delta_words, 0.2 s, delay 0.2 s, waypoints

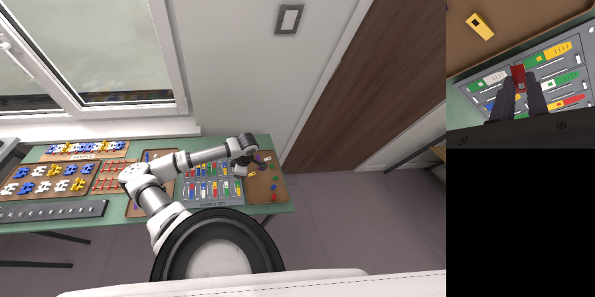R 69 655 352, -7 100 2, -15 1 -99, 16. Base. Camera 720, 0 79 61, 100 0 0

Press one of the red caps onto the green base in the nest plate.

R left 98 away 52 tipaway 2 ccw 72 tipright 2 close 16 B499500500
